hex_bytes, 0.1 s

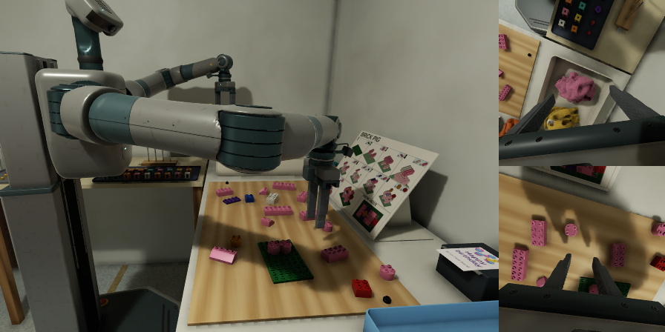R 195 359 699, -1 100 0, 21 0 -98, 50. L -126 138 1429, 0 100 0, -59 0 81, 128. Base. Camera 429, 0 28 96, 100 -2 0

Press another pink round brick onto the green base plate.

8AA7AF8138008008009CA800800800800800800000800800800
